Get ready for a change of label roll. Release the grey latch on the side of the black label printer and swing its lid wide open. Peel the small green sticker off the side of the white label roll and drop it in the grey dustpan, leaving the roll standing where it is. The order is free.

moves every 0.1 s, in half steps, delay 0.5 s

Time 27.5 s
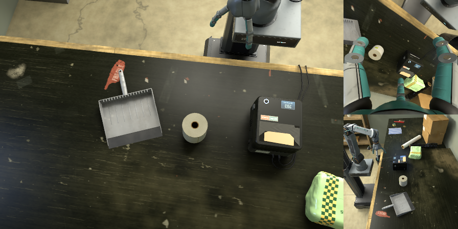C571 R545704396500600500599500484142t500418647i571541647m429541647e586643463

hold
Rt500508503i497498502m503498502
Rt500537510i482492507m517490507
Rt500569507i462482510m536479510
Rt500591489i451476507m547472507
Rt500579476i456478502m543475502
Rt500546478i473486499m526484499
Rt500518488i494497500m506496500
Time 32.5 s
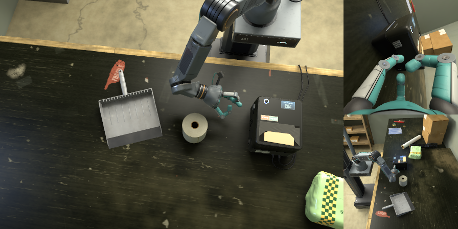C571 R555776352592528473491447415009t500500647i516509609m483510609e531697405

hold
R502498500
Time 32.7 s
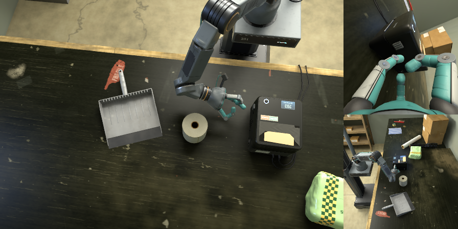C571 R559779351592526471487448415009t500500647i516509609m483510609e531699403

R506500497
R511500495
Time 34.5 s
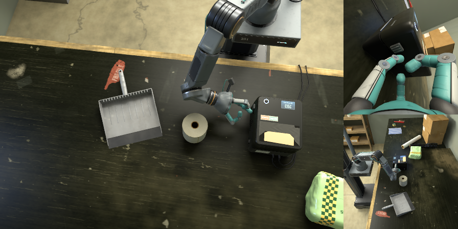C571 R565781347592526471488449415009t500500647i516509609m483510609e535700400

R500498502
hold
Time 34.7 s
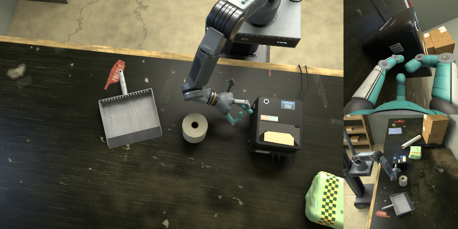C571 R566782347592526471488449415009t500500647i516509609m483510609e535700399

hold
Rt500499501
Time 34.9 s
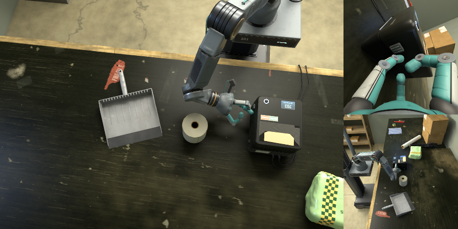C571 R566782346592526471488449415009t500500647i516509609m483510609e535701399

hold
hold
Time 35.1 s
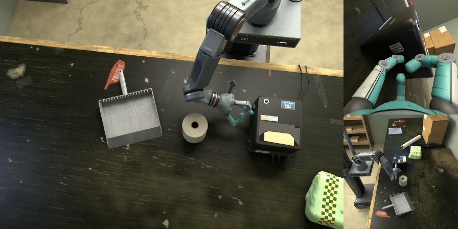C571 R567782346592526471488449415010t500501646i516509609m483510609e536701398

R501498506
R503498510
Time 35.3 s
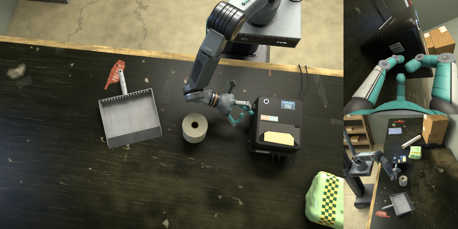C571 R567782346592526471488449415010t500501646i516509609m483510609e535701399

R504498514t500498501
R504498516
R504498516
R504498516
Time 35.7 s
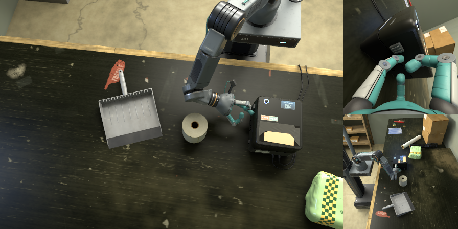C571 R566782346592526471488449415010t500501647i516509609m483510609e535701399

R504498514t500497501
hold
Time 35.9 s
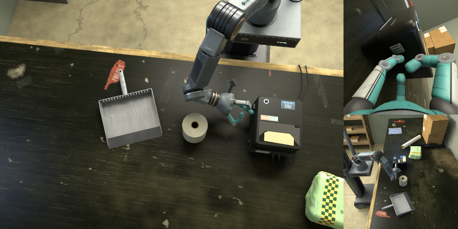C571 R567782346592526471488449415010t500500647i516509609m483510609e535700399

R503498508t500496502
Rt500495503
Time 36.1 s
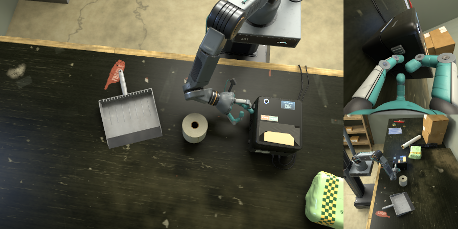C571 R567782348592526471488449415010t500500647i516509609m483510609e535700399

Rt500494503
Rt500495502
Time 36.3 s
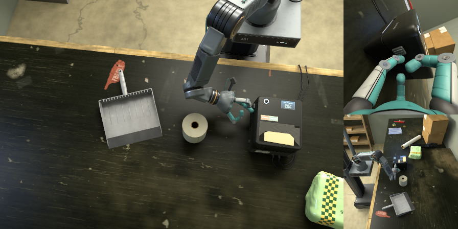C571 R567782349592526471488449415011t500502646i516509609m483510609e535699400

Rt500499500
hold
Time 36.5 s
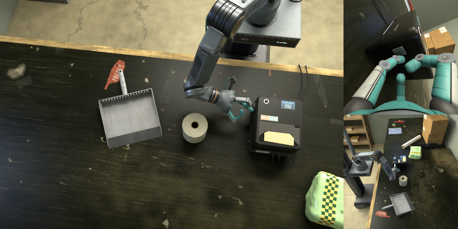C571 R567782349592526471488449415011t500503645i516509609m483510609e535699400

R498506500500496500500
R496512502500492500500t500501500
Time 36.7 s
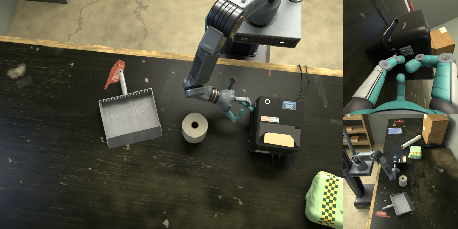C571 R567782350592526471488449415011t500502645i516509609m483510609e535699400

R498518514
R503520528
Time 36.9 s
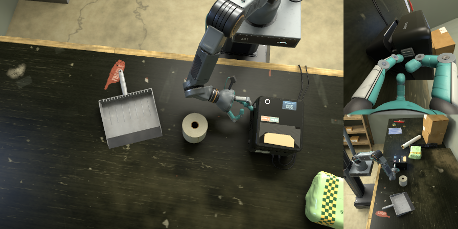C571 R567782350592526471488449415011t500498647i516509609m483510609e535699400

R508514533t500501500
R512506533
R513500523
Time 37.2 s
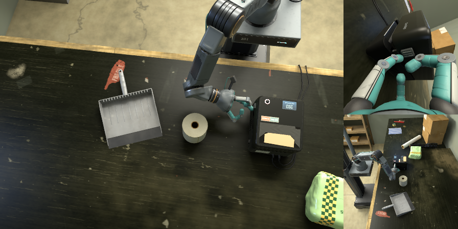C571 R567783350592526472488449415011t500498647i516509609m483510609e535699400

R512498513
R511498505
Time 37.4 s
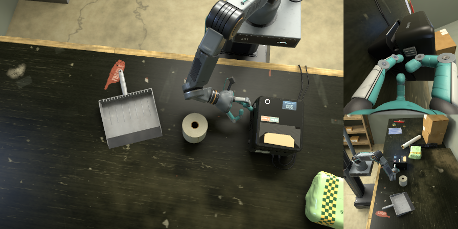C571 R567784351593526474491449415010t500499647i516509609m483510609e534701399

R510496501
R512490501
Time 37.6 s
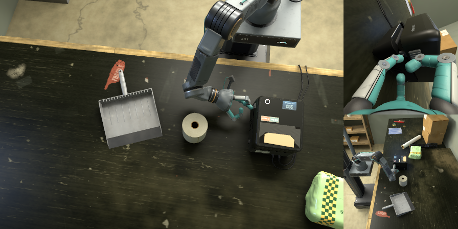C571 R567786353593526475491449415010t500499647i516509609m483510609e533701400

R512486499t500497501
R510480499
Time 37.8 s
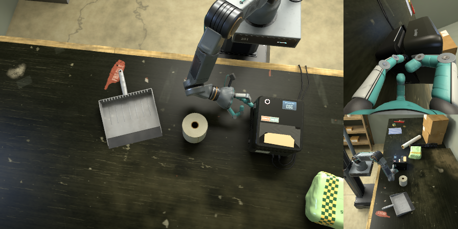C571 R568786356593526474491449415010t500500647i516509609m483510609e533700400

R508476499t500499500
R506468497500500498500
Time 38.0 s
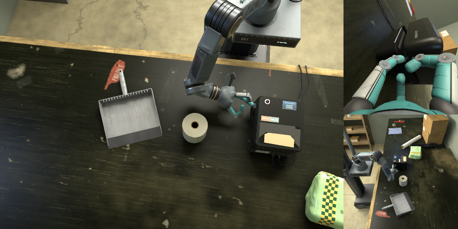C571 R569786356593526474491449415010t500501646i516509609m483510609e534700401

R504462496499502494500t500501500
R501450492499502492500t500502500
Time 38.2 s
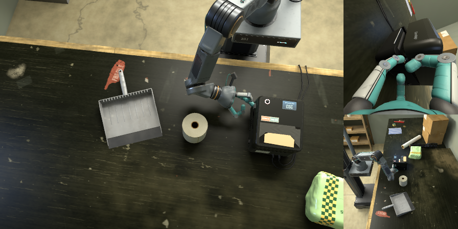C571 R570786356593526475491449415011t500502646i516509609m483510609e534699400

R501438488497504488500
R500428480496506486500t500502499
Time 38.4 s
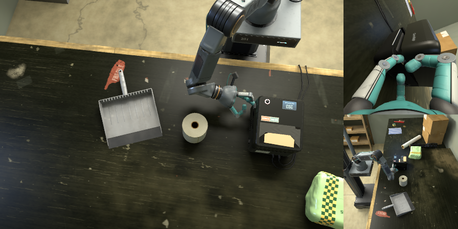C571 R571784356593526475491449415010t500499647i516509609m483510609e535698400

R499422472496506486500t500502498
R498418464497508488500t500502498
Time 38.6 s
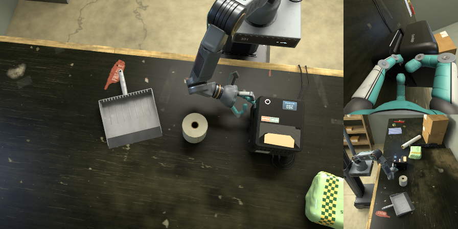C571 R571783356593526475491449415010t500499647i516509609m483510609e536696401

R497416454497510492500
R496418446498512496500t500502499
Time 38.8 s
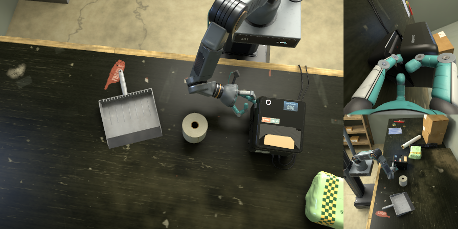C571 R571778355594524474489449415010t500498648i516509609m483510609e536695402

R495424438500514500500t500502499
R494430432500516502500
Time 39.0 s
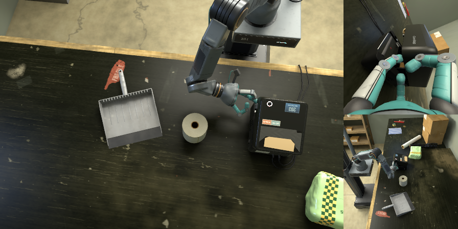C571 R571772353594520472486448416010t500499648i516509609m483510609e537692403

R494436426500516502500
R493446424500514502500
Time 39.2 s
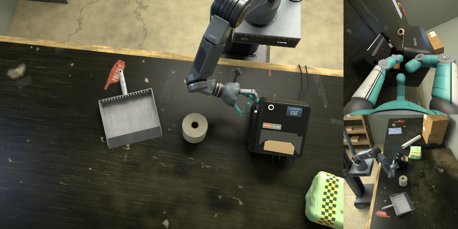C571 R571765350594516470483448416010t500499647i516509609m483510609e539690404

R493456422500514502500t500502500
R494466426500512502500
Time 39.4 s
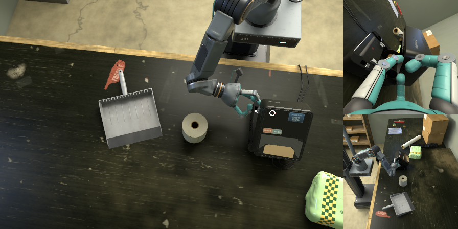C571 R571760347593515468480448417010t500500646i516509609m483510609e541686405

R494474430500512500500
R493482438500510500500
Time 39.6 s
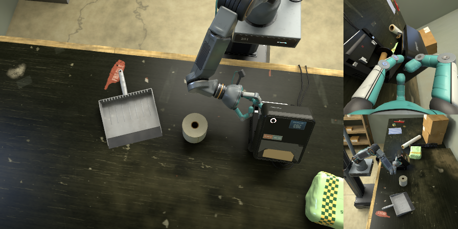C571 R570752340592516463476448418010t500500646i516509609m483510609e543684405

R494486444t500499500
R495492456
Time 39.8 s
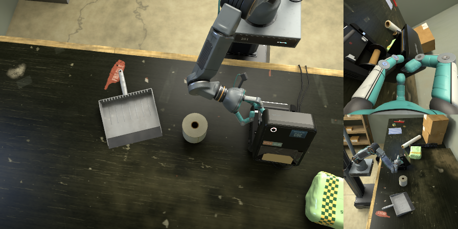C571 R569747333590516459473448419010t500500646i516509609m483510609e545682405

R492494469t500498500
R481496490500504500500
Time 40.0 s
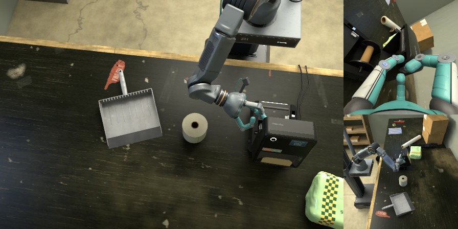C571 R568744326588517456470448420010t500501646i516509609m483510609e546683404

R467498512502506500500
R452502538506510497500
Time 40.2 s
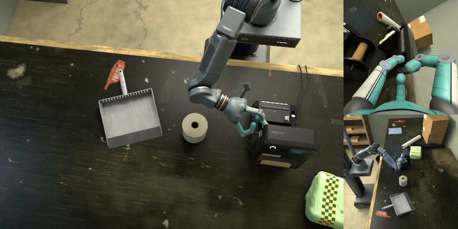C571 R567742320587517454468448421011t500502646i516509609m483510609e547684402

R442508559511514495500
R437516580515518492500
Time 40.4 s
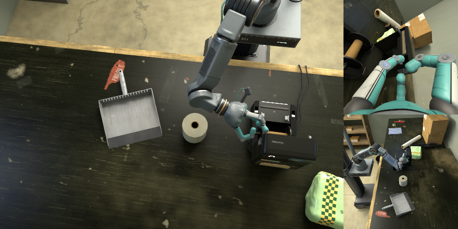C571 R567742316587517453467448421010t500501646i516509609m483510609e547686400

R438518594517522492500
R443522601517522492500
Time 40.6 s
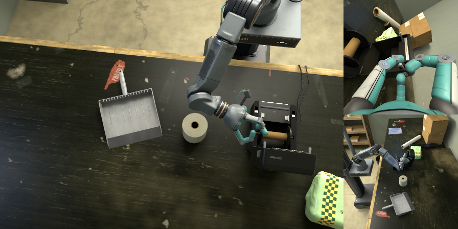C571 R566742314586517453467448421010t500500646i516509609m483510609e546688400

R451524598517520494500
R465520580513516494500
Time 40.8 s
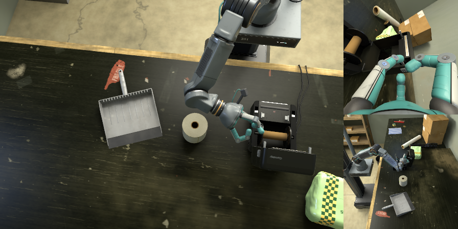C571 R562742316585518451465449421010t500500646i516509609m483510609e545687402

R476516557510512497500
R489508531
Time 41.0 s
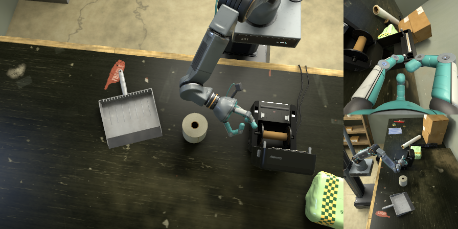C571 R558743320584518448461453421010t500500646i516509609m483510609e542684406

R496504515504502500500
hold
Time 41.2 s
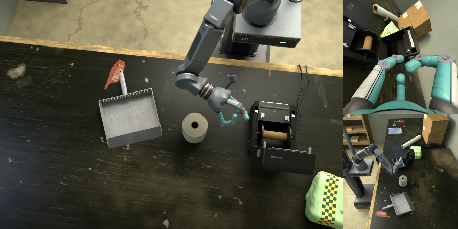C571 R552744329580518443454458422010t500500646i516509609m483510609e539680411

hold
hold
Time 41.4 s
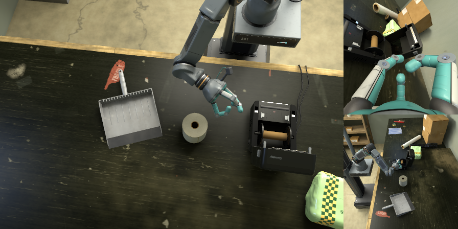C571 R547747339576519438447463423010t500500646i516509609m483510609e537678416

hold
hold
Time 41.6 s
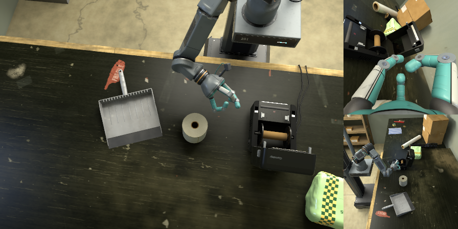C571 R546748342574520436445465424010t500500646i516509609m483510609e537677418

R500496500
hold
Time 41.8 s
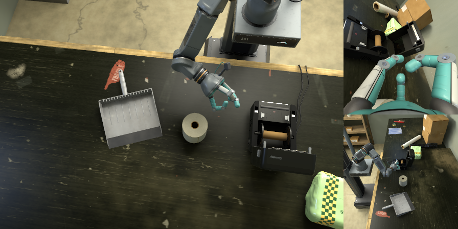C571 R546749343574521436445466424010t500500646i516509609m483510609e537676418

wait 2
R502498502
Rt500488505i503502511m497502511
Rt500462509i518510531m483510531
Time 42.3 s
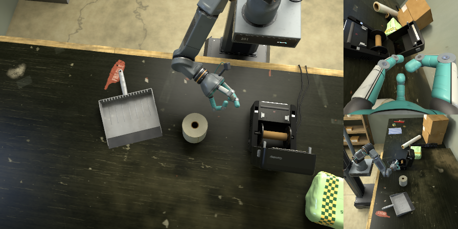C571 R546749343575521437445466424010t500500646i516509609m483510609e537676418

Rt500437505i540523538m460523538
Rt500433496i549528526m452528526
Rt500454492i535520509m465520509
